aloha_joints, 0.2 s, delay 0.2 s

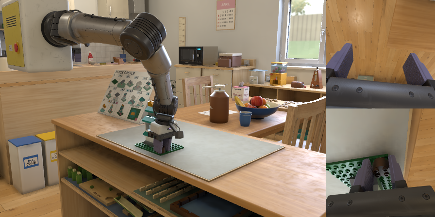R joints 73 82 -123 113 -106 42 121, 295 -444 34, -1 16 -99, -100 -7 0, 30. L joints -28 86 36 113 90 -98 21, 373 525 333, 0 0 -100, 0 -100 0, 94. Torso joints 578. Base. Camera -397 -1330 413, 61 77 -20, 78 -62 -1
[-0.497, 1.507, 0.630, 1.964, 1.569, -1.714, 0.359, 1.00, 1.283, 1.436, -2.149, 1.968, -1.855, 0.725, 2.106, 0.32, 0.578, 0.000, 0.000, 0.000]

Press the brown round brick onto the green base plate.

[-0.496, 1.508, 0.631, 1.964, 1.570, -1.715, 0.359, 1.00, 1.282, 1.437, -2.147, 1.966, -1.852, 0.726, 2.101, 0.48, 0.578, 0.000, 0.000, 0.000]
